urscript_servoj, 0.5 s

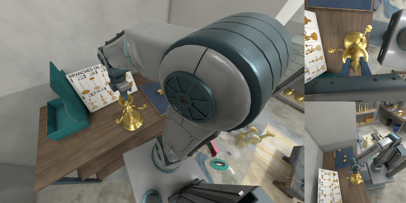R joints 8 -7 24 121 3 65 -90, 372 104 270, 0 0 -100, -96 -26 0, 26. Torso joints 494. Base. Head -25 52. Camera -8 119 678, 56 -26 -79, -42 -91 0
servoj([0.1322, -0.1269, 0.4170, 2.1181, 0.0535, 1.1364, -1.5788])
rq_move(196)
set_torso([0.494])
set_base([0.000, 0.000, 0.0000])
set_head([-0.4344, 0.9070])

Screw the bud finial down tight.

servoj([0.3038, -0.1419, 0.5640, 2.1214, 0.0850, 1.1355, -0.4216])
rq_move(254)
